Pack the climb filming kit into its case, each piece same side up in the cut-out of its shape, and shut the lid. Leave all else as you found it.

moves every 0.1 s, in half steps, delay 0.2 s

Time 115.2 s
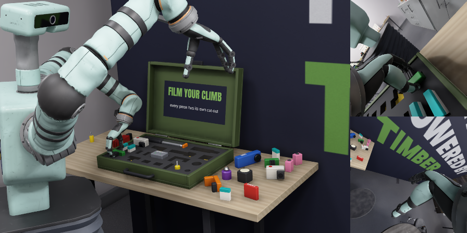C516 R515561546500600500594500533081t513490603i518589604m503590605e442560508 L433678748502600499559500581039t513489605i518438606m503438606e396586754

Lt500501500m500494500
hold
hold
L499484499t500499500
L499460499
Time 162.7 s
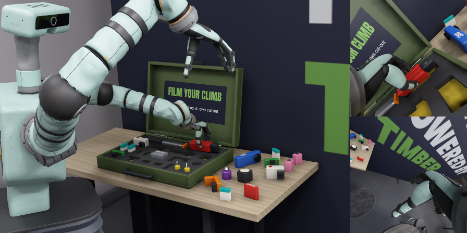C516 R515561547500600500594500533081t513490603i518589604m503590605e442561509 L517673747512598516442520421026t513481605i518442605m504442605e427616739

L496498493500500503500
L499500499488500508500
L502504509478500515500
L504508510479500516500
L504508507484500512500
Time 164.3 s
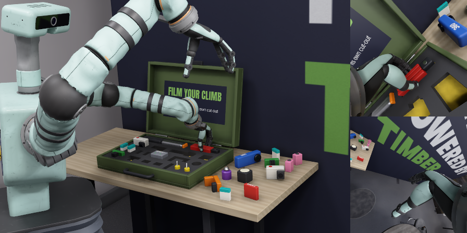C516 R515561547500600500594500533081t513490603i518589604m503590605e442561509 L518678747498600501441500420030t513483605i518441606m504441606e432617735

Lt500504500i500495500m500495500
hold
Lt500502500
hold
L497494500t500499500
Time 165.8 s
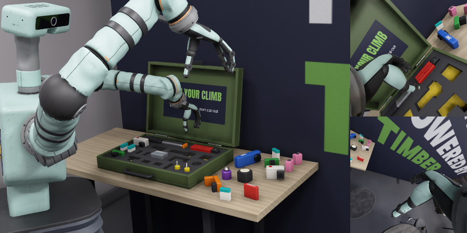C516 R515561547500600500594500533081t513490603i518589604m503590605e442561509 L503652742500600501429501430044t513489605i518432606m503432606e413601750

L428426477499522501500
L428426477499522501500
L428428477499522501500
L425428477499520501500
L425428477499520501500
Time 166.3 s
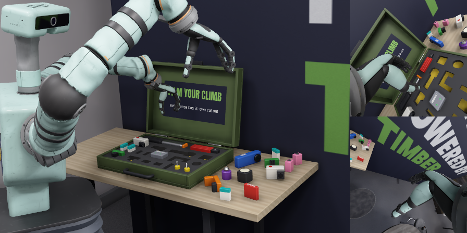C516 R515561547500600500594500533081t513490603i518589604m503590605e442560509 L483632736500600501416501446044t513489605i518432606m503432606e393588755

L428432477496522501500
L436446480497520503500
L447460483499516501500
L462478488499512501500
L476494492499508501500
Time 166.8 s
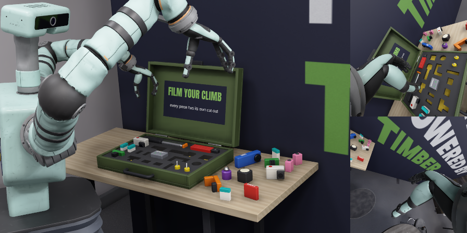C516 R514561547500600500594500533081t513490603i518589604m503590605e442560509 L465616730500600501407500463044t513489605i518432606m503432606e374578753

hold
hold
L497498500
hold
hold
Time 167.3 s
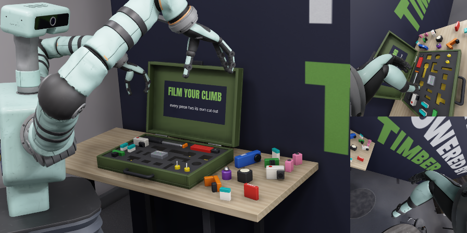C516 R515561547500600500594500533081t513490603i518589604m503590605e442560509 L461614728500600500406500467044t513489605i518432606m503432606e371576752

B501502507
B503505519
B505508532
B507511544
B508514554
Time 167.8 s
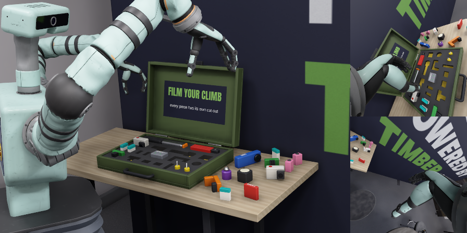C516 R518561553500600500593500537081t513490603i518589604m503590605e445560512 L457614732500600500407500463044t513489605i518432606m503432606e367576752

B509517562
B510518568
B510519572
B510519573
B510518571
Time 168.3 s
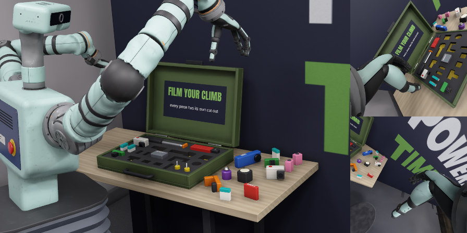C516 R532561601500600500580500560081t513490603i518589604m503590605e474560543 L427614758500600500420500441044t513489605i518432606m503432606e333576753

B509517567
B508516560
B508514551
B506511539
B504507528
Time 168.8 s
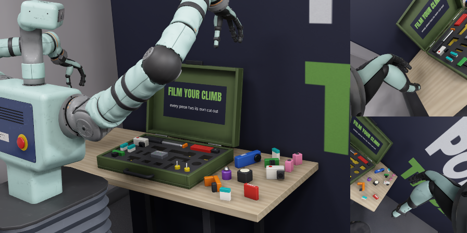C516 R533561643500600499565500576081t513490603i518589604m503590605e489560570 L395614772500600500435500424044t513489605i518432606m503432606e308576747

B502503515
hold
hold
hold
hold
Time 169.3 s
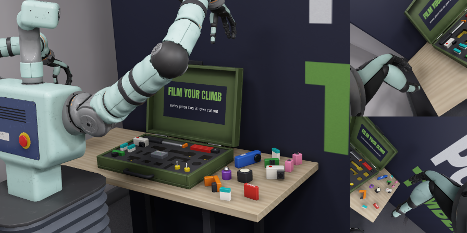C516 R532561656500600500559500581081t513490603i518589604m503590605e494560584 L385614775500600500441500420044t513489605i518432606m503432606e297576743

hold
hold
hold
hold
hold
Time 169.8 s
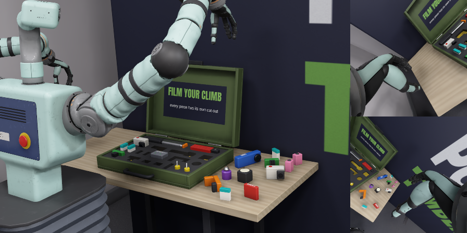C516 R532561656500600500559500581081t513490603i518589604m503590605e494560584 L385614775500600500441500420044t513489605i518432606m503432606e298576744

R508512500t500505501i500495501m500494500
R517530506500502500500t500511501i500489501m500489500
R528558513t500511501i500488501m500488500
R536582516500502500500t500512500i500489500m500488500
R537592517500504500500t500510501i500495501m500497500
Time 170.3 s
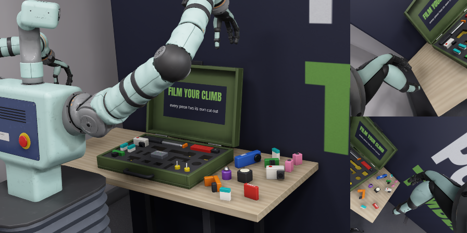C516 R535566657500600500560500580072t513497605i518581606m503582605e495562584 L385614775500600500441500420044t513489605i518432606m503432606e298576744

R534594520t500501500i500500499m500499500
R530592524501504499500t500502500i500500499m500499500
R526592525t501518498i500489499m500492499
R523594528500504500500t500499500i500498500m500498500
R521594529500504500500t500507499i500494500m500496500
